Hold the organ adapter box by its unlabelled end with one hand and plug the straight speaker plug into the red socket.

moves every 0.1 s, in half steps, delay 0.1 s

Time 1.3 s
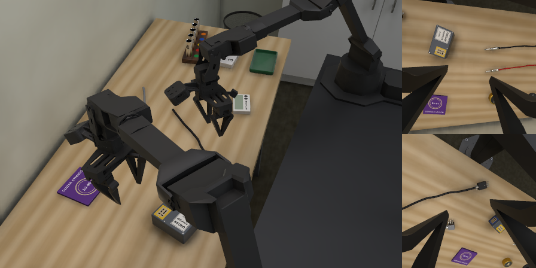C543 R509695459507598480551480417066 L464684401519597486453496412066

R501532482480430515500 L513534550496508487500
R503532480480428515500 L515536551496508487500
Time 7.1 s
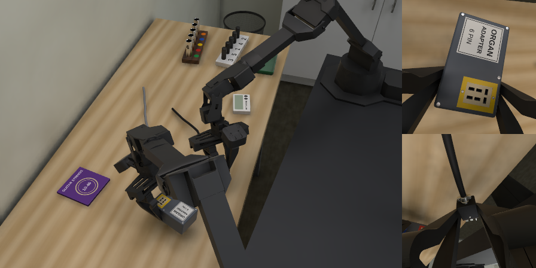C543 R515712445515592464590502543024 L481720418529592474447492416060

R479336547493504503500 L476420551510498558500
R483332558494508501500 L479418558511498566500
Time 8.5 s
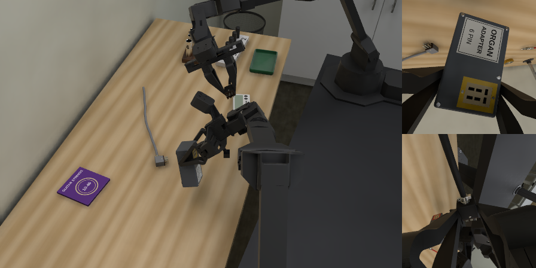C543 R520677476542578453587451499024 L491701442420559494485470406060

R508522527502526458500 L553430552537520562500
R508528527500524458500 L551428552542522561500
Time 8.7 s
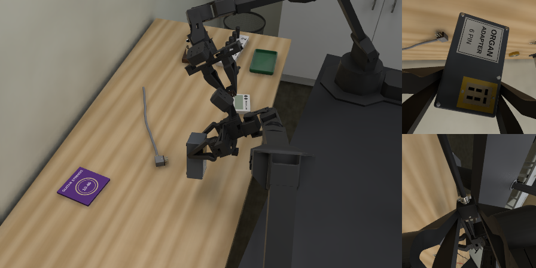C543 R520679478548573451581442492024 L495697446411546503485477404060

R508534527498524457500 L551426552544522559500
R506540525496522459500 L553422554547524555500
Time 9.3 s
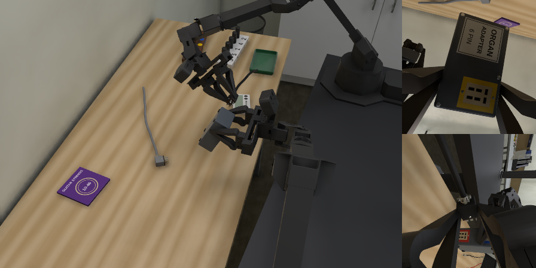C543 R521690483559555441555419480024 L508685457404502529471500404060

R488504484497506492500 L537452540521512519500
R490496484497504495500 L522462528
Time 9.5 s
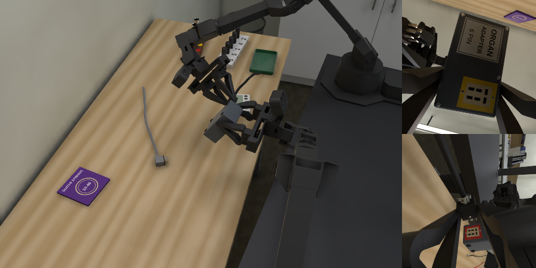C543 R521692483560552439551417479024 L511683460405496532467503406060

hold
hold
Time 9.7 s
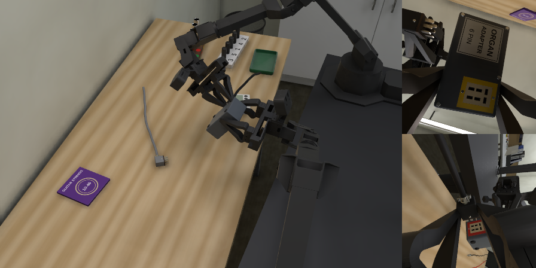C543 R520693482560551439550416479024 L512683462406494533467504406060

hold
hold
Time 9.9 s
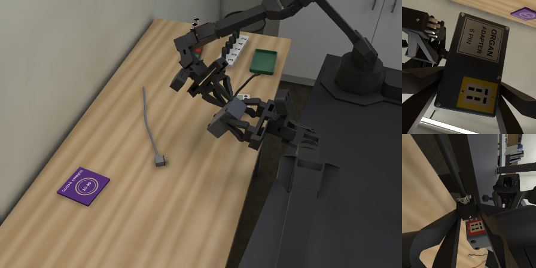C543 R520693482560551438550416479024 L512683462406494533466504406060

hold
hold
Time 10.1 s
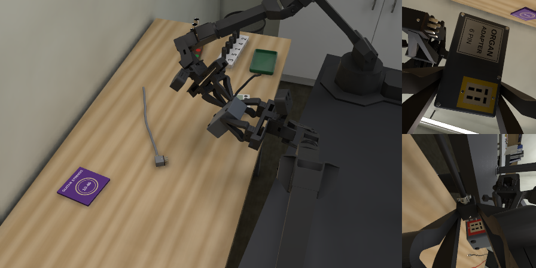C543 R520693482560551438550416479024 L512683462406494533466504406060

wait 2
R492486487495500507500
R487486478492502511500 L503472507504500503500
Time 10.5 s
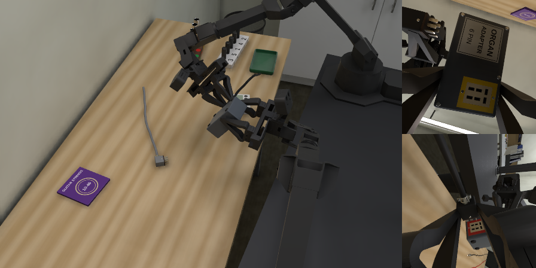C543 R520693482560551438550416479024 L512683462406494533466504406060

R484486471490504513500 L503472507503500505500
R484486469490504513500 L503472507501500504500
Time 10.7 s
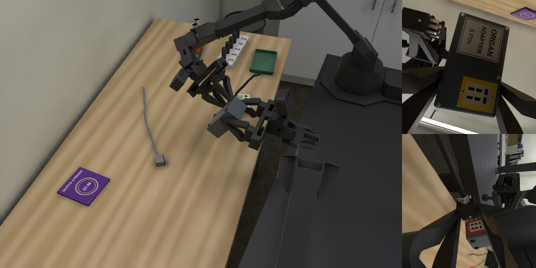C543 R520693481559551437551416480024 L512683462406494533467503406060

R486484474
R489484478493502509500
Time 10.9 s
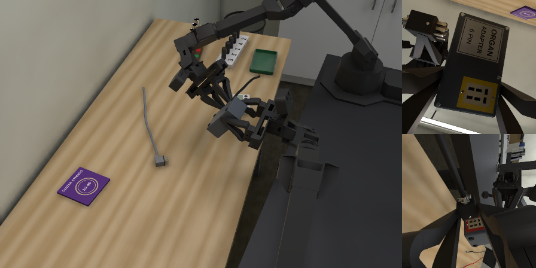C543 R519693478557551436553417481024 L512683462406493533467502406060

R490484484
L503472505506502503500
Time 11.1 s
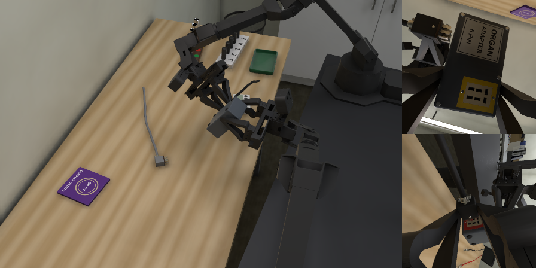C543 R518692477556551435554418482024 L512683462406493533467501406060

hold
hold
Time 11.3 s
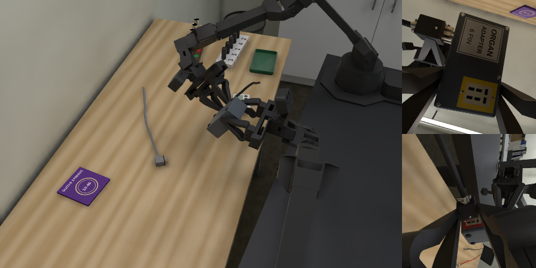C543 R518692477556551434554418482024 L512683462406493533467501406060

hold
L503474507504502501500
R495488491497500504500 L505476509504504501500
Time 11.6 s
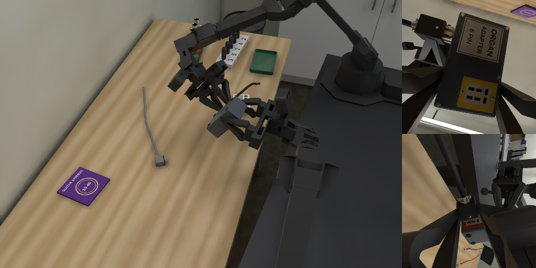C543 R518692477556551434554418482024 L512683462406493533466501406060

R495488491500502502500 L504478511506504499500
R496486489 L506478513508506497500
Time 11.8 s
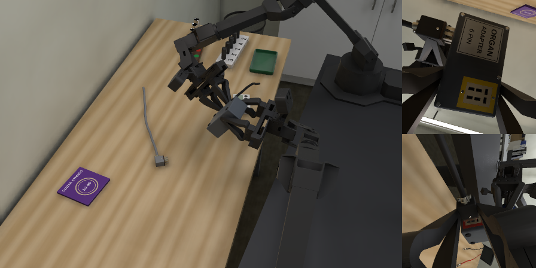C543 R518692477556551434554418482024 L512683463406494534466501406060

R499486482500502500500 L516476514512508498500
R499484478 L524476516513510496500
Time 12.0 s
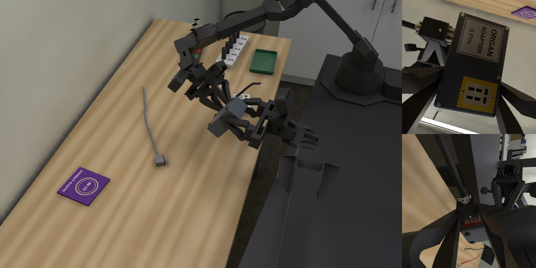C543 R518692477556551434553417481024 L512683463406494535465502406060

R500484476 L528474514
L528474514512510498500
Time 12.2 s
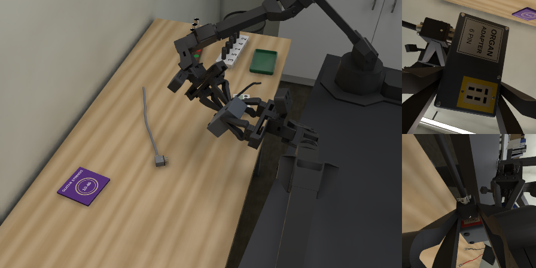C543 R518692477556551434552417480024 L512683463407494535465502407060

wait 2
R505480462495496503500 L538474516515512496500
R509476449495494503500 L550476519519516495500
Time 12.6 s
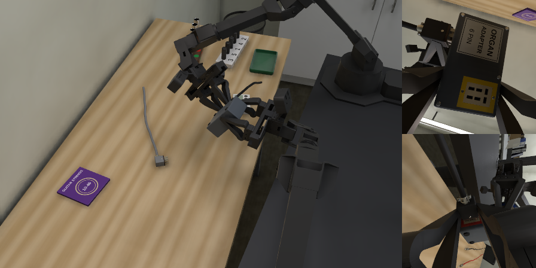C543 R518692477556551434552417480024 L512683463407494535464502407060

R515474436493492505500 L561476523521520493500
R519470426 L573476525524522491500
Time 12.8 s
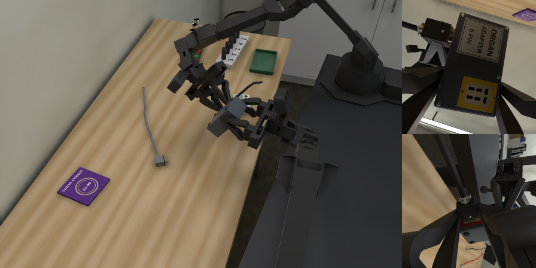C543 R518692476556551434551417478024 L512683464407495536464504407060

R522468418491488507500 L579476528525524492500
R525466413 L585476529527526492500
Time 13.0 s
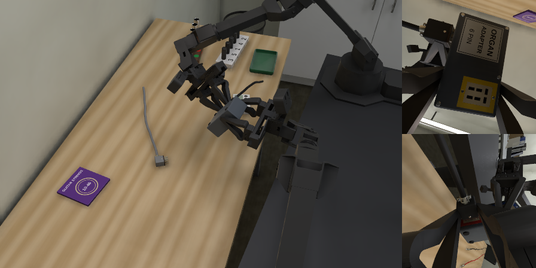C543 R518693476556551434551417478024 L512684464407495536464504407060

R525466413489486508500 L587476529525526492500
hold
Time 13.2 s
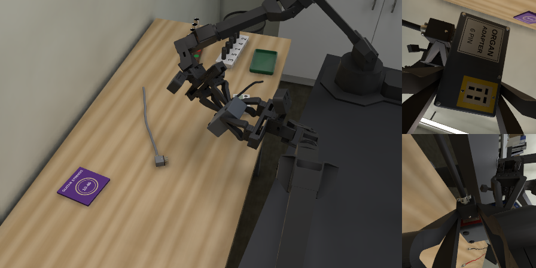C543 R518693476556551434550416477024 L512684464407495536463506407060

L587476527
hold
hold
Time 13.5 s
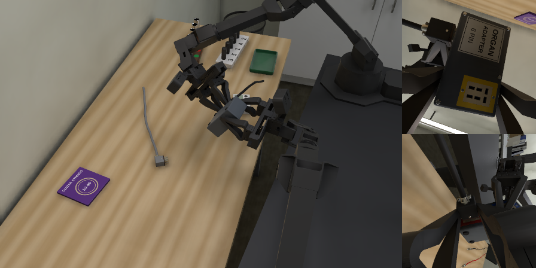C543 R518693476556551435550417477024 L512684464407495537463506407060

R528462405486484510500 L589478527528526490500
R529458397484482510500 L593478528530528488500
R532458393 L595478528532528487500
R532458391 L599478529532530489500
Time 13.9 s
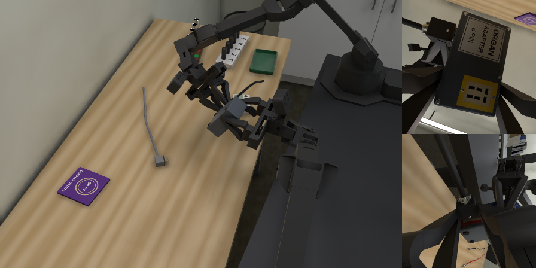C543 R518693476555551435550417477024 L512684464407495537463509408060

R532458391
hold
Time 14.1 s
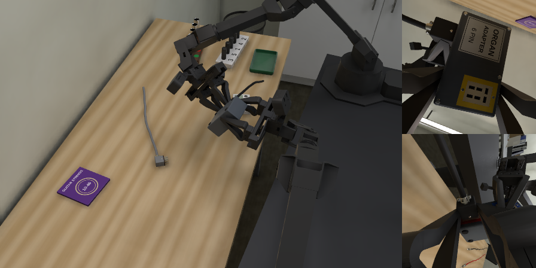C543 R518693476556552435550417477024 L512684464407495537463511408060

hold
R530458389484482512500 L596480522524526491500
R531460387484482514500 L594482518524522489500
L592482518
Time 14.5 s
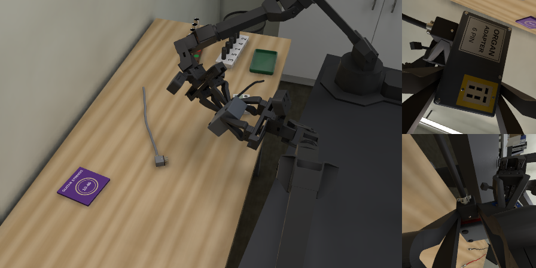C543 R518693476555552435550417476024 L512684464407495537463511408060

R530460393 L588482517
R525464415487486508500 L568484516522516491500
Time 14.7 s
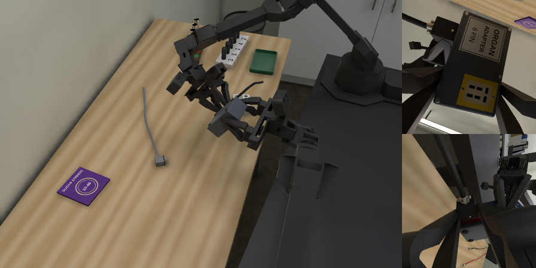C543 R518693475555552435551417477024 L512684464407496536464512408060

R517468440491490505500 L543486510517510492500
R511474463494496499500 L518488505513502494500
R506480485499500496500 L494490501509496495500
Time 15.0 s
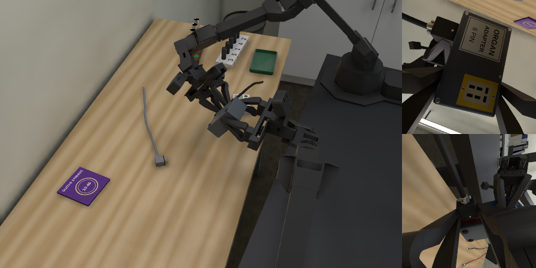C543 R518693475555552435550417476024 L512684463407496536464512408060

R502484502501504494500 L474492496505492497500
R498486512501506494500 L460494494501488496500
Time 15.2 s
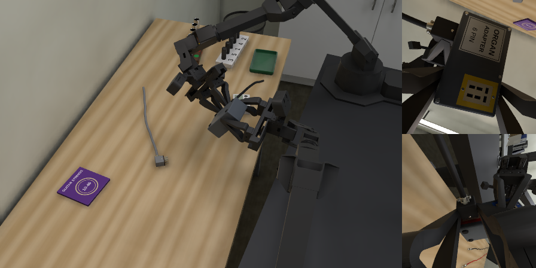C543 R518693475555552435549416475024 L512684463406496535465514407060

R499486508 L468490495502492498500
R500484502498502498500 L478488499502494498500
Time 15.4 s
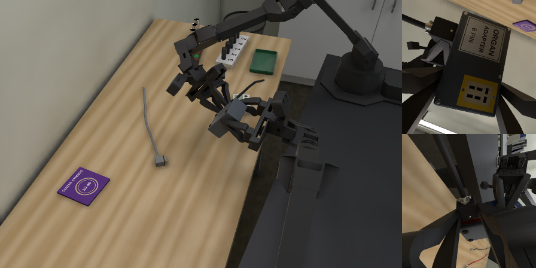C543 R518693475556551435547416474024 L512685463406497535465515407060

R500484500 L482486499502496500500
hold
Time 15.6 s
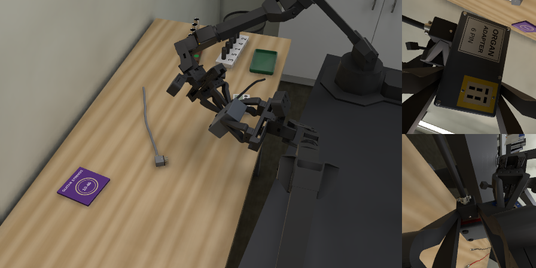C543 R518693475556551435546415473024 L512685463406497535465515407060

hold
hold
R498484500498500502522
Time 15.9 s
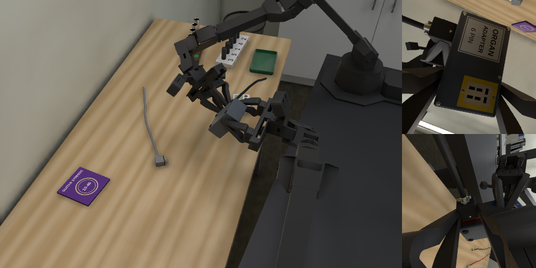C543 R518693475556551435546415473024 L512685463406497535465515407060

hold
hold
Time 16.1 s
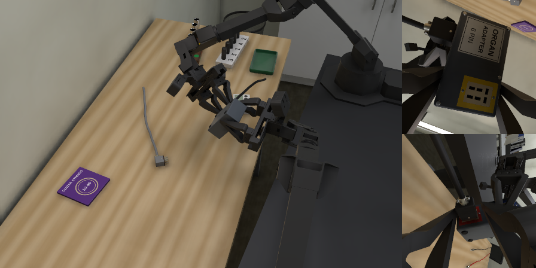C543 R518693475556551435546415473046 L511685463406498534466513407060

hold
R493482503 L498472502506500499500
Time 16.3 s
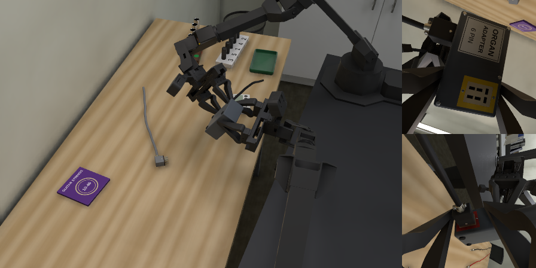C543 R518693475556551435546415473046 L510685463406498533467513406060

R486478512 L498458502508500497500
R479472519 L494452501
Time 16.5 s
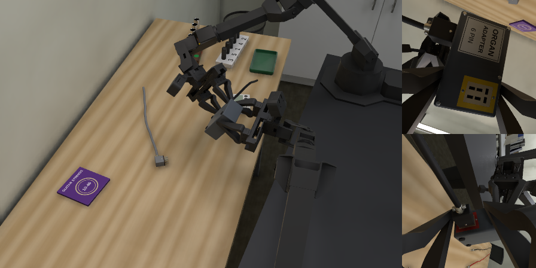C543 R518693476556551435546415473046 L510686463405499533468513406060

R474470527 L494448501509502495500
R476468529 L490448499509502493500
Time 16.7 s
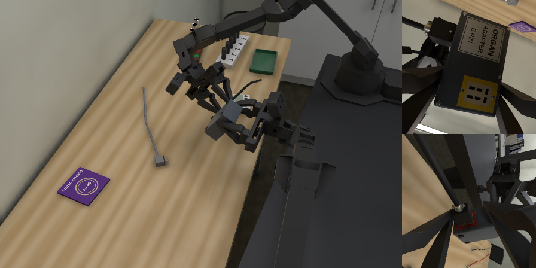C543 R517692477557550435545415474046 L510686463406499533467513406060

R478468529 L488448496509502491500
R480470527 L484448496508500489500
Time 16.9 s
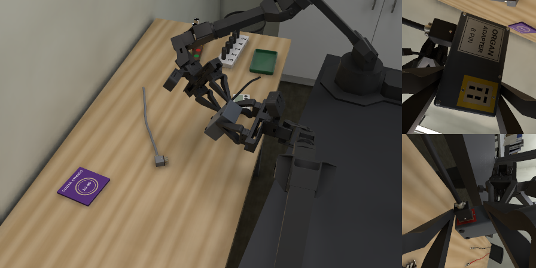C543 R516690479556550435546415474046 L509686462406501534467513407060

R481468532 L481448493506500485500
R481468534 L479446493507500483500
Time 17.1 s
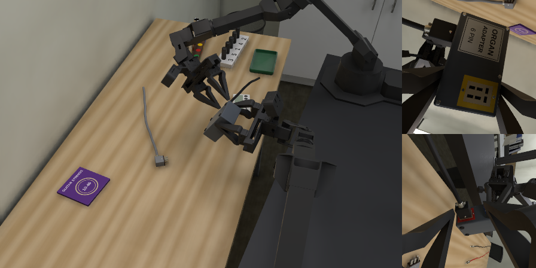C543 R514688481556550434545415474046 L508687462406505533467513406060

R481466536 L479444493507502481500
R483462534499500506500 L479446493507502481500
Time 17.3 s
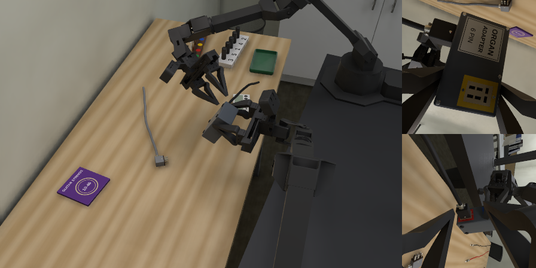C543 R513687484556550434545415474046 L507687461406510533468513406060

R488452527499500510500 L483448493509502481500
R493450521 L483448491509502479500
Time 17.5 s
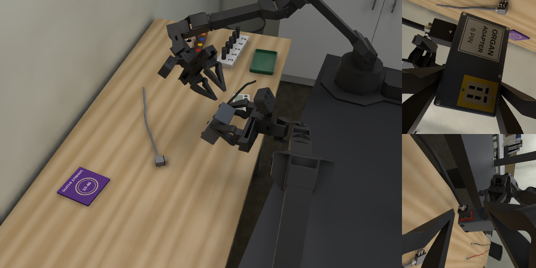C543 R512685486556550434546415474046 L505687460407515534468513406060

R497452518499500510500 L483450489509502477500
R499450518 L482450483508502473500
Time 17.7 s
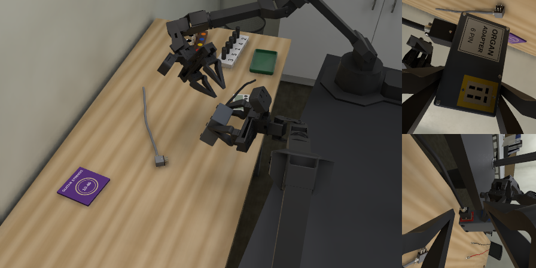C543 R512685488556550434545415474046 L504687459408521534468515406060

R500450524 L477454478507502469500
R504452529 L470460469504502460500
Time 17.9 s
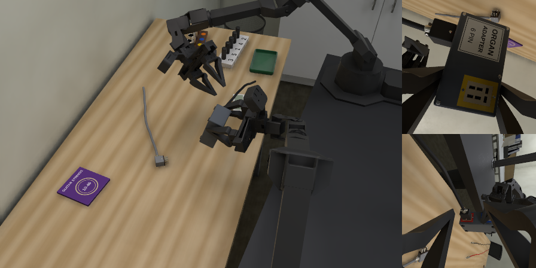C543 R512683489556551434546415474046 L503688457410528534469516406060

R506456531 L466468459501502452500
R506454531499500508500 L461478450496500445500
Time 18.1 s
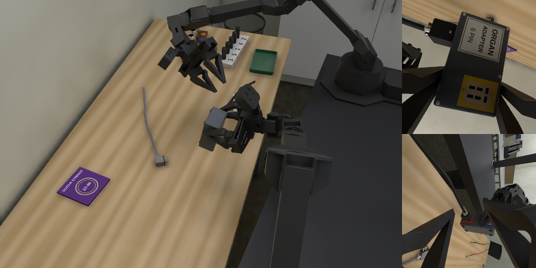C543 R513682491556551434546415474046 L501689454415540534470517406060

R506454531 L460484442493500438500
R506454529 L464490442493502436500
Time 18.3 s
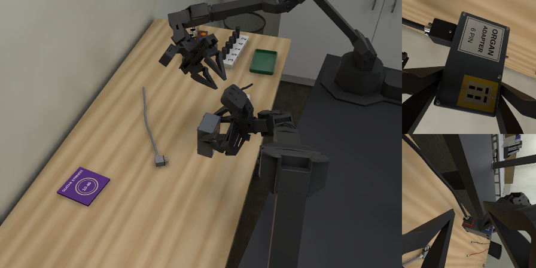C543 R513681493556551434546415473046 L498691449422555531473516405060

R506456527 L470488445496504433500
R506456525 L475484452502506434500
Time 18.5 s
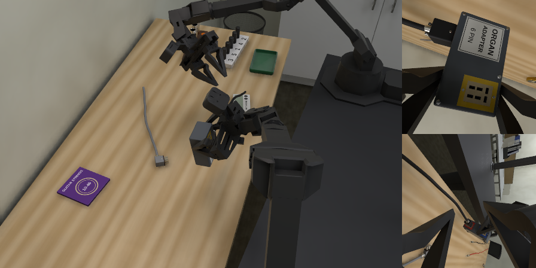C543 R514680495556551434546415474046 L495694444434569528475515404060

R505456523 L480480459507508436500
R505456521 L479474463511508439500
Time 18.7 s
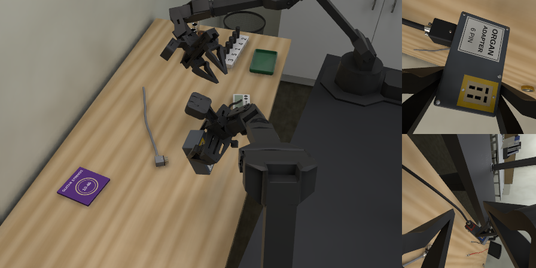C543 R514680497556551434546415474046 L493696440448581528475517405060

R505458519 L478474469512506443500
R506460517 L476482470510506447500
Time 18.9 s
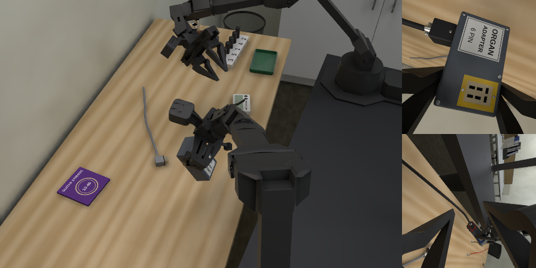C543 R514679499556551434546415473046 L492697436463588528475520405060

R506462515 L478500472503504450500
R506462515 L478514471495506449500
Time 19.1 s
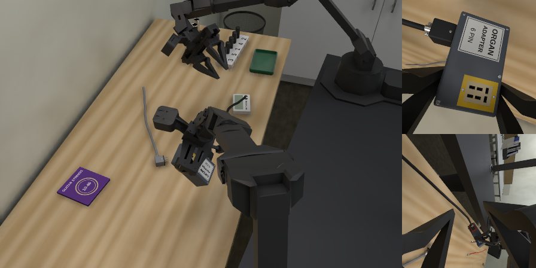C543 R515678500556551434546415474046 L490699433476593528476522406060

R506462513 L481520467490506446500
R506462515 L479526463484508441500
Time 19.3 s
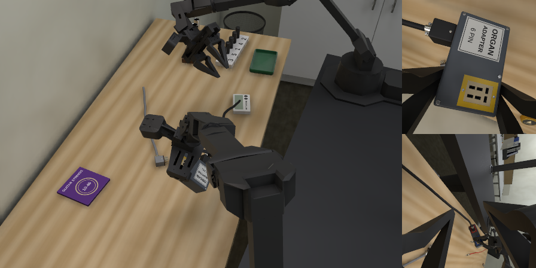C543 R515678500556551434546415474046 L488702429491596525476522405060

R504462515 L475526462483508439500
R504462515 L471522463483508437500
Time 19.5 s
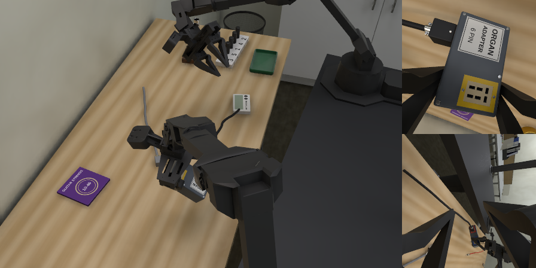C543 R515677501556551434546415474046 L487706425507598518476519405060

R504462515 L468526467483508439500
L472536472480506446500
